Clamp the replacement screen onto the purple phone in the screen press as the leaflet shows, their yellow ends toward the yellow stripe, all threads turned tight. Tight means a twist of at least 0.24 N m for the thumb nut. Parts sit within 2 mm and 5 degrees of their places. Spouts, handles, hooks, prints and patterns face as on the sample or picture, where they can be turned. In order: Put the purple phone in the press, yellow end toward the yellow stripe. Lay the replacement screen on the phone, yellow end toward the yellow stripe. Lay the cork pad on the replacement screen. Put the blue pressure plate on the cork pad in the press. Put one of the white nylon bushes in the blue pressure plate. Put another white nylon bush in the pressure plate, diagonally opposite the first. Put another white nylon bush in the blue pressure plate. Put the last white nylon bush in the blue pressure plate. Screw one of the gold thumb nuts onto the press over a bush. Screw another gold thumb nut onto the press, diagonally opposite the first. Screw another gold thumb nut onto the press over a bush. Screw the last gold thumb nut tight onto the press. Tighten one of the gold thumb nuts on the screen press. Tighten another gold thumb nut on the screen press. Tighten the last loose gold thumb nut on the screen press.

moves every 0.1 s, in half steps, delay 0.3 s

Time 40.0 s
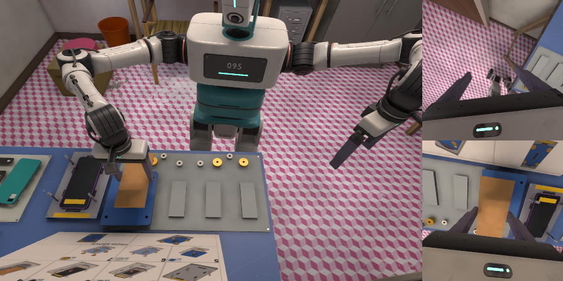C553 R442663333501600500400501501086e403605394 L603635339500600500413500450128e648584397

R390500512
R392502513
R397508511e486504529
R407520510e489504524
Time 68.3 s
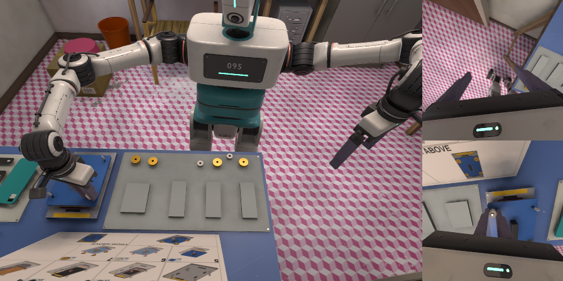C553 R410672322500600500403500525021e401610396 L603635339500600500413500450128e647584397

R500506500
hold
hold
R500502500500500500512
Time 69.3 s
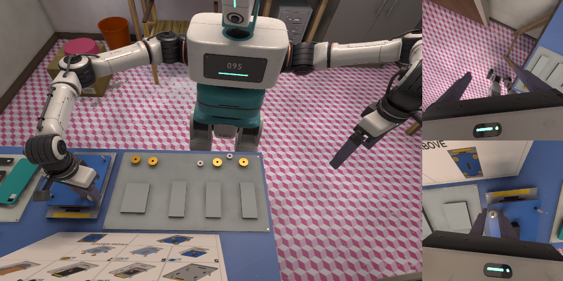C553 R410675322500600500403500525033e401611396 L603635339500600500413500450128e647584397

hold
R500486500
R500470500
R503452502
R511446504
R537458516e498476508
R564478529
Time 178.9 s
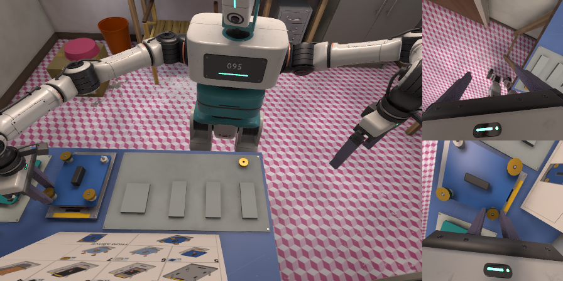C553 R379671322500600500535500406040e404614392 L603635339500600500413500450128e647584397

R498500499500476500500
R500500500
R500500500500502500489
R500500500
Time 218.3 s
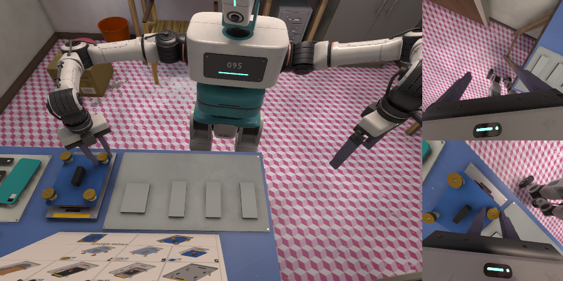C553 R410671355500600500582500557040e388617426 L603635339500600500413500451128e647583397

R500500500500394500500
R500500500500394500500
R500500500500394500500e497494501
R500500500500394500500
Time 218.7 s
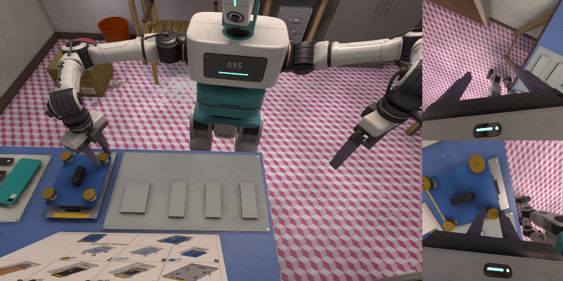C553 R410671355500600500534500594040e388618426 L603635339500600500413500450128e647583397

R500498500500394500500
R499500502500394500500
R500500500500394500500
R500500500500394500500
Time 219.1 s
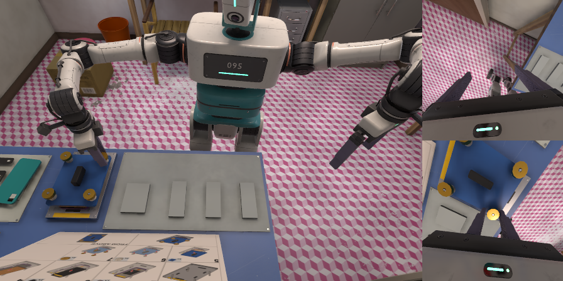C553 R411671355500600500456500590040e388617426 L603635339500600500413500450128e647583397

R500500500500394500500
R500500500500394500500
R500500500499394502500
R500500500499394502500e497494501
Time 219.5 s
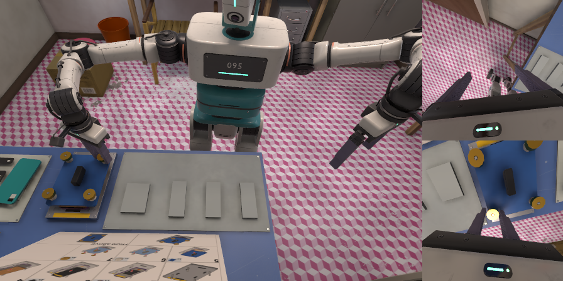C553 R411671355501600500405501532040e388617426 L603635339500600500413500450128e647583397

R500500500500402500500
R500500500500440500500
R500502500500478500500
R500500500
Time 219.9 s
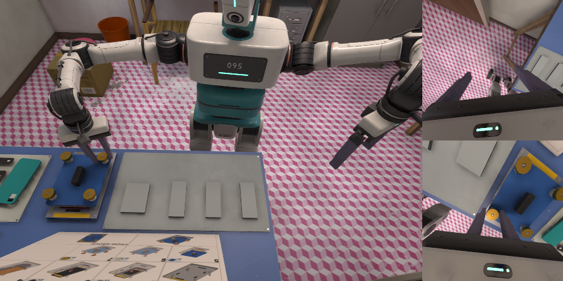C553 R411671356500600500411500455040e388617426 L603635339500600500413500450128e647583397

R500500500500500500489
hold
R500500500
hold
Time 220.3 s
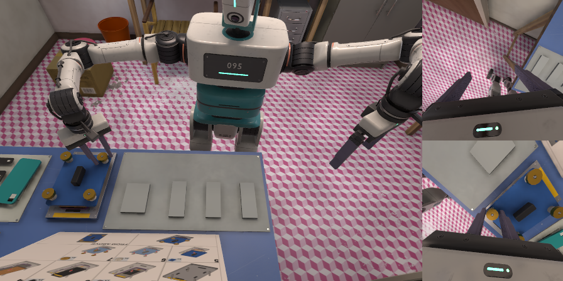C553 R411671355500600500421500439040e388617426 L603635339500600500413500450128e647584397

R498500499500508500500
R498500499500544500500
R498500499500582500496
R500500500500600500500
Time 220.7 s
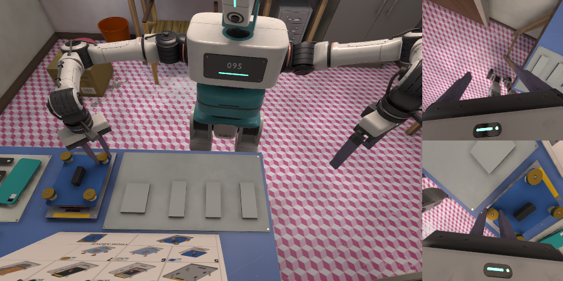C553 R411671356500600500420500440032e388617426 L603635339500600500413500450128e647584397

R500500500500604500500
R500500500500604500500
R500500500500604500500
R500500500500604500500e498494499
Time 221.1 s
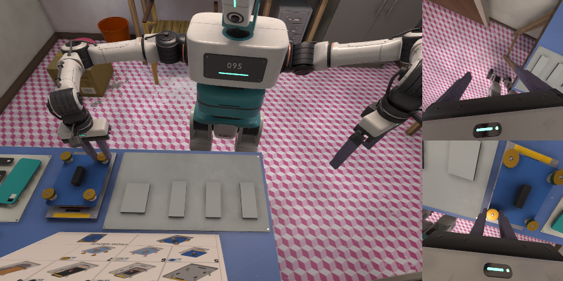C553 R410671355500600500400500495032e388617426 L603635339500600500413500450128e647584397

R500500500500604500500
R500500500500604500500
R503500499500604500500
R503500499500604500500
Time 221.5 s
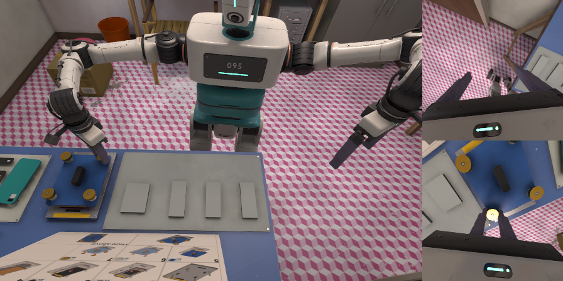C553 R410671356500600500426500567032e388617426 L603634339500600500413500451128e647583397

R503500499500604500500
R503500499500604500500
R501500498500604500500
R502500497500604500500e498496499
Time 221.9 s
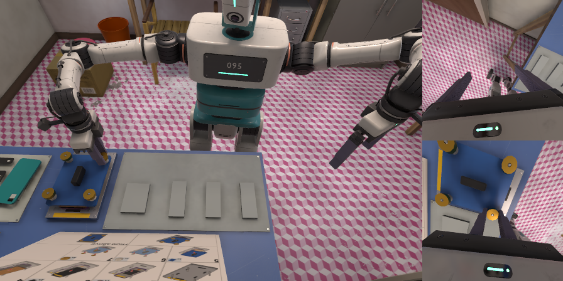C553 R410671356500600500495500600032e388617426 L603634339500600500413500451128e647583397

R502500497500596500500
R502500497500560500500
R502500497500522500500
hold
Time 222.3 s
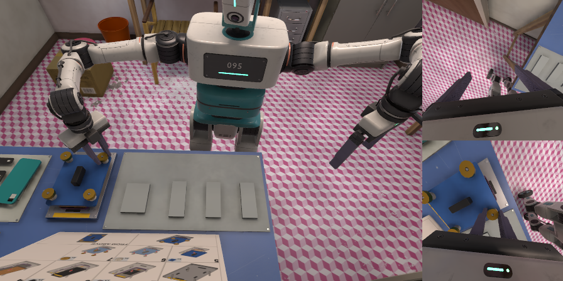C553 R410671356500600500566500575032e388617426 L603634339500600500413500450128e647583397

hold
R502500497500498500510
R502500497500498500508
hold
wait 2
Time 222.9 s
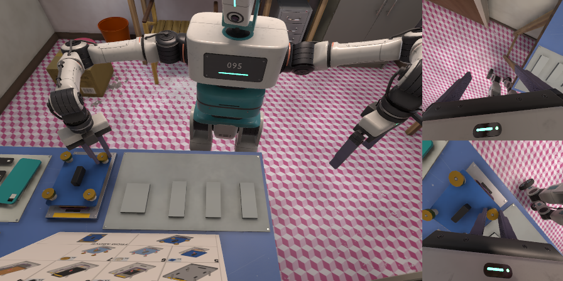C553 R410671356500600500579500562032e388617426 L603634339500600500413500450128e647583397

hold
R499500502500492500500
R500500500500456500500
R500500500501418498500
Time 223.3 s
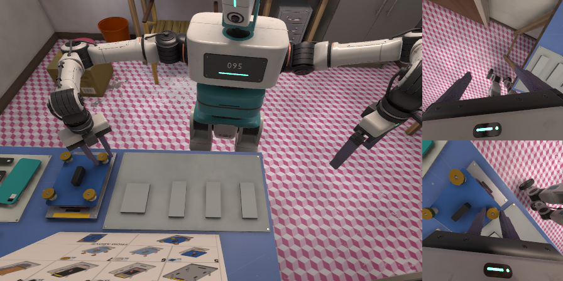C553 R411671355500600500578500562040e388617426 L603635339500600500413500450128e647583397

R500500500501400498500
R500500500500396500500
R500500500500396500500
R500500500500396500500e499496502
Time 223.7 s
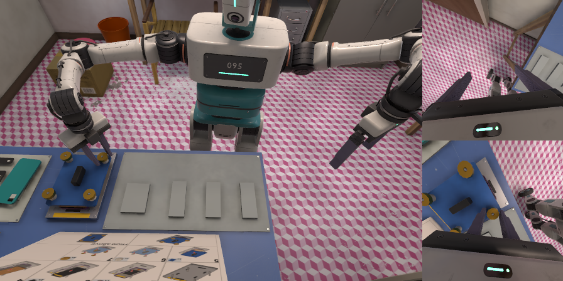C553 R411671356500600500555500584040e388617426 L603635339500600500413500450128e647583397

R500500500500396500500
R500500500500396500500
R500500500500396500500
R500500500500396500500
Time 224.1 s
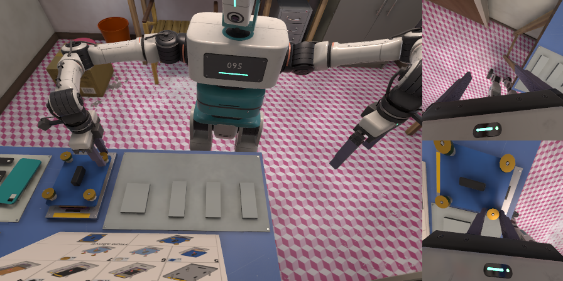C553 R411671355500600500480500598040e388617426 L603634339500600500413500451128e647583397

R500500500500396500500
R500500500500396500500
R500500500500396500500e500494500 Le499500502
R500500500500396500500
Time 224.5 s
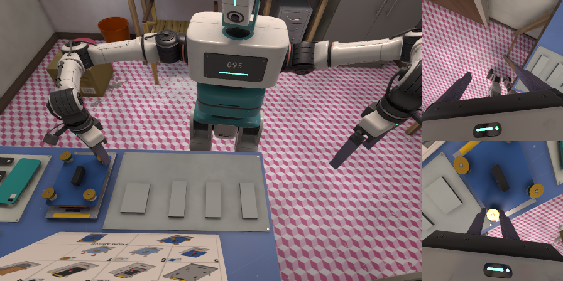C553 R411671355500600500417500556040e388618426 L603635339500600500413500450128e647583397

R498498499500396500500
R500500500500396500500
R500502500500396500500
R500500500500396500500
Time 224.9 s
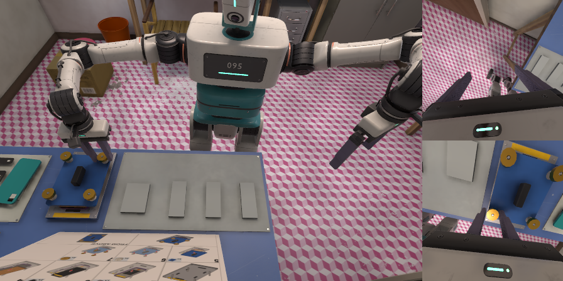C553 R411671355500600500402500481040e388617426 L603635339500600500413500450128e647583398

R500500500500396500500
R500500500500402500500
R500500500500438500500
hold
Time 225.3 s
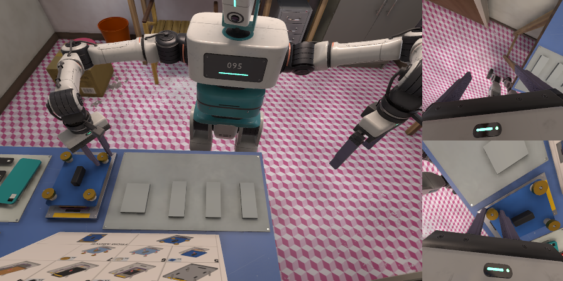C553 R411671355500600500444500417040e388618426 L603635339500600500413500450128e647583398

hold
R500500500500500500485
hold
hold
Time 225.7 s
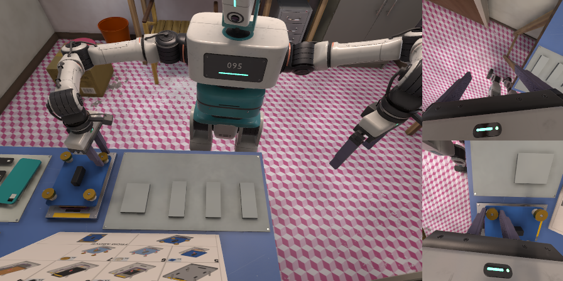C553 R411671355500600500487501401040e388618425 L603635339500600500413500450128e647583398

hold
hold
hold
hold
R499500497497500501490
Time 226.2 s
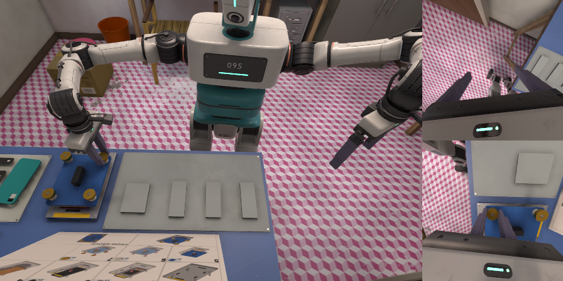C553 R411671356500600501488501401031e388618425 L603635339500600500413500451128e647583398

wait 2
R499500497497534501500
R499500497497570501500e498494503
R499500497497584501500
R499500497499584502500
R499500497499582502500
R499500497499578502500
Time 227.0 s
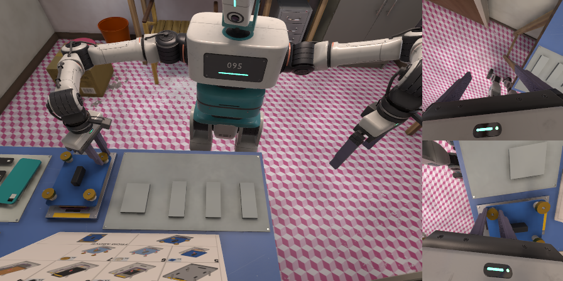C553 R411671356500600501463501407031e388618426 L603634339500600500413500451128e647583398

R498500499499558502500
R498500499499532502500
R498500499499514502500
hold
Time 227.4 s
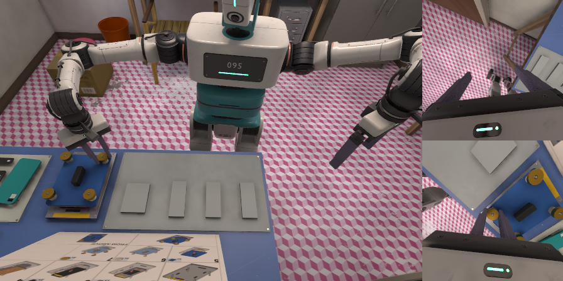C553 R411671356501600500417501444031e388618426 L603635339500600500413500451128e647583398

hold
R501500498499534502500
R501500498499570502500
R501500498501584503500
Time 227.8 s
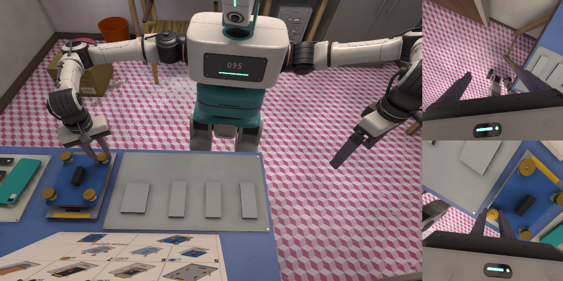C553 R411671356501600500410501457031e388618426 L603635339500600500413500450128e647583398

R500500500501580503500e498494499
R500500500501556503500
R500500500501530503500
R501500498501512503500
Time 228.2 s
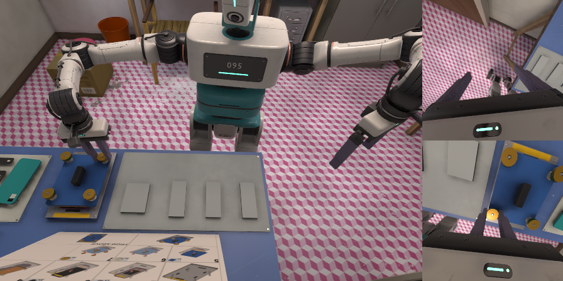C553 R410671356501600500400501497031e388618426 L603634339500600500413500451128e647583398

hold
hold
R501500498501536503500
R500500500501570503500
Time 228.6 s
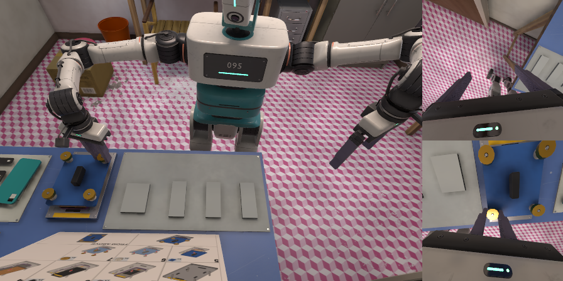C553 R410671356501600500403501525031e388617426 L603635339500600500413500450128e647583398

R501500498502582501500
R501500498502580501500
R501500498502558501500
R501500498502534501500
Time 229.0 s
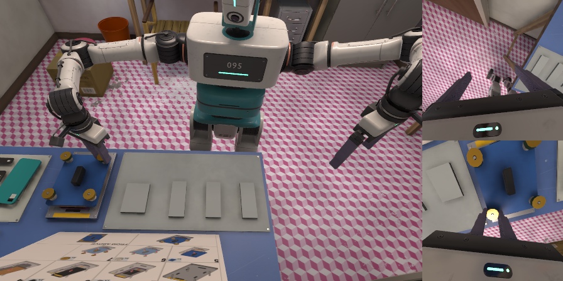C553 R410671356501600499413501549031e388617426 L603634339500600500413500450128e647583398

R501500498502518501500
hold
hold
R501500498502534501500
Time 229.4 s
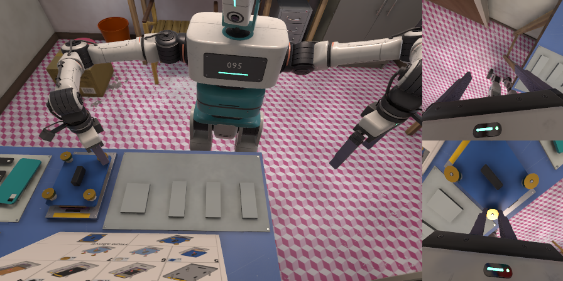C553 R410671356501600499440501580031e388617427 L603634339500600500413500450128e647583398

R501500498502560501500
R501500498502554501500
R501500498502536501500
hold
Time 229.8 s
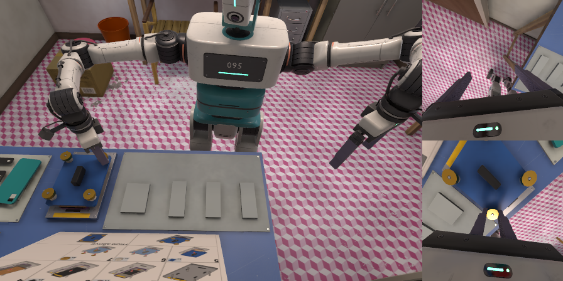C553 R410671356500600499448501586031e388618426 L603634339500600500413500450128e647583398

hold
hold
R501500498500508500513
hold
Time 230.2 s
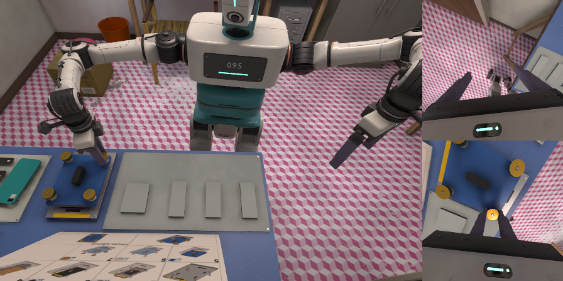C553 R410671356500600500470500596031e388618426 L603634339500600500413500450128e647583398

hold
hold
hold
hold
hold
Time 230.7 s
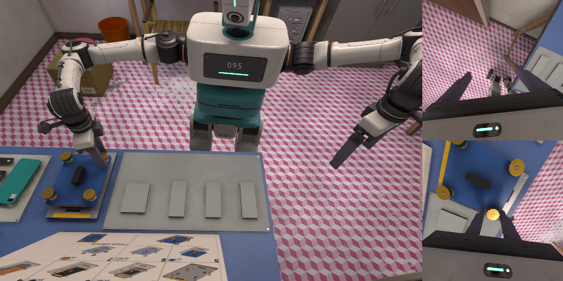C553 R410671355500600499472501596044e388618426 L603635339500600500413500450128e647583398

hold
R500488500500498500500
R496476500500490500500
R484470500500464500500
R469470501502438501500
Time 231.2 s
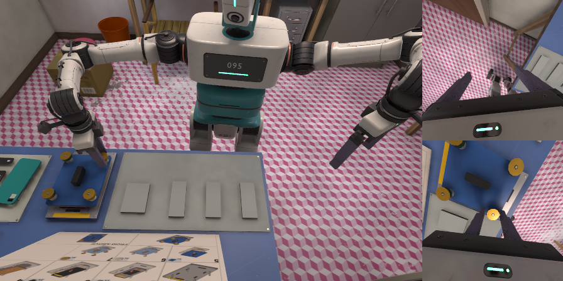C553 R410671355500600500474500597044e388618426 L603635339500600500413500450128e647583398

R456478501502422501500e496490507
R448484498500412500500 Le503508499
R444492501500408500500
R444496501500408500500
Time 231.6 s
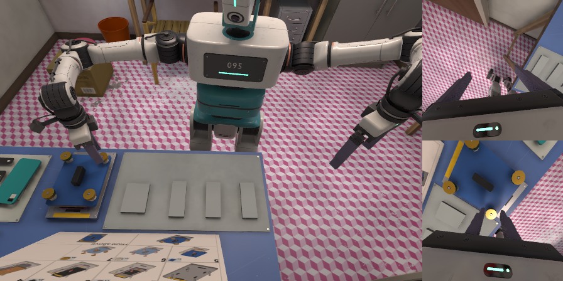C553 R407666356500600500450500587044e388617426 L603635339500600500413500450128e647583398

R444500501500408500500
R444502501500408500500
R444504501499408502500e497494505
R445510499499410502500e498496503
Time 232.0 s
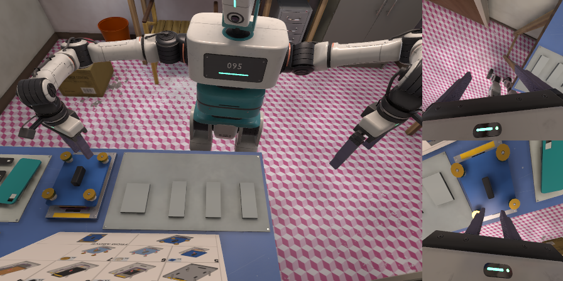C553 R395663356501600500407500537044e387616428 L603635339500600500413500450128e647584397

R457520499499428502500e498500503
R470530499499450502500e498506503
R484530500499474502500e497504505
R493528501500492500481e498502503
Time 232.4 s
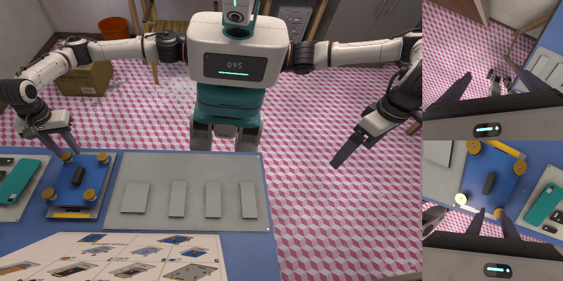C553 R383664356501600500405501470044e387616428 L603634339500600500413500451128e648584397

R500516500
hold
hold
hold
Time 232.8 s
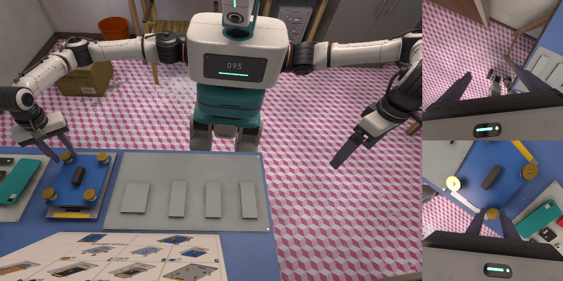C553 R379671356500600500414501449044e387616429 L603635339500600500413500450128e647584397

hold
hold
R500500500499500502490
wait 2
R500500500500540500500
R500500500499580502500
R500500500499596502500
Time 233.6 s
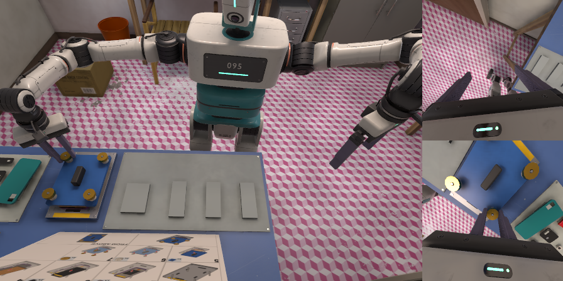C553 R379671356500600500414500449031e387616430 L603635339500600500413500450128e647584397

R500500500502598501500
R500500500502598501500
R500500500502598501500
R500500500502598501500
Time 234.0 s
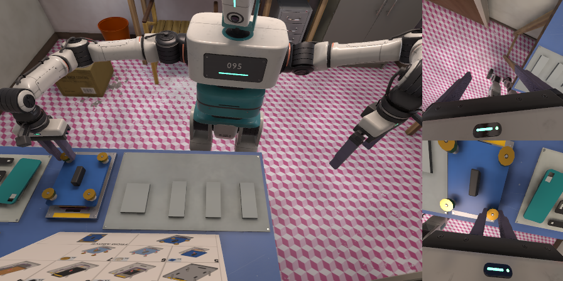C553 R379671356500600500400500503031e387617430 L603635339500600500413500450128e647584397

R500500500502598501500
R500500500502598501500
R500500500502598501500e498496499
R500500500502600501500
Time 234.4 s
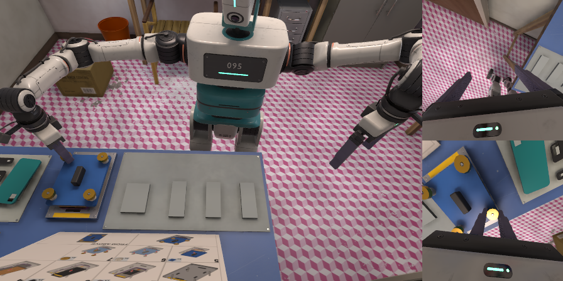C553 R379671356500600499427501568031e387617430 L603635339500600500413500450128e647584397

R500500500502596501500
R500500500502568501500
R500500500502538501500
R500500500500520500500
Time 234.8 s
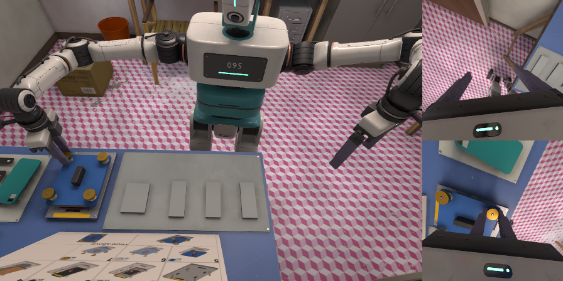C553 R379671356500600500490500599031e387617430 L603634339500600500413500451128e647584397

hold
hold
hold
R501500498500534500500
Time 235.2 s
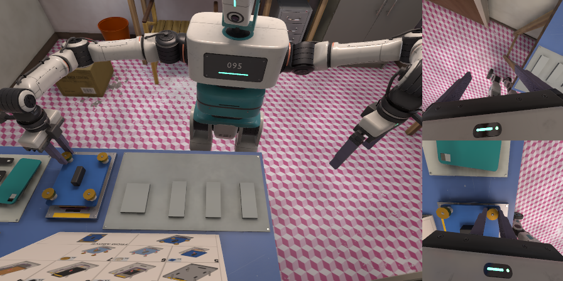C553 R379671356500600500513500599031e387617430 L603635339500600500413500450128e648584397

R501500498500560500500
R500500500500556500500
R500500500500536500500
R500500500500518500500
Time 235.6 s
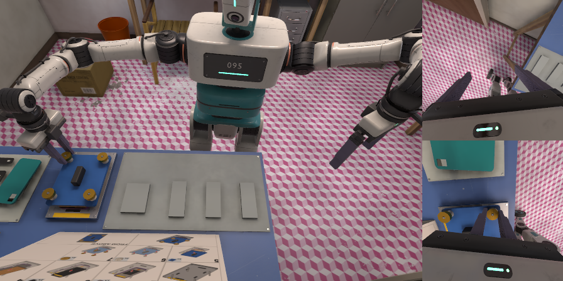C553 R379671356500600500528500596031e387617430 L603635339500600500413500450128e648584397

hold
hold
R501500498500504500513
hold
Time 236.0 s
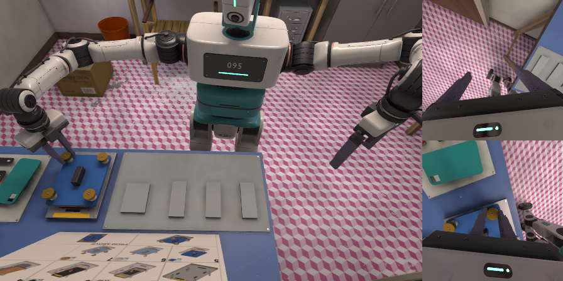C553 R379671356500600500547500588031e387617430 L603635339500600500413500450128e648584397

hold
hold
hold
hold
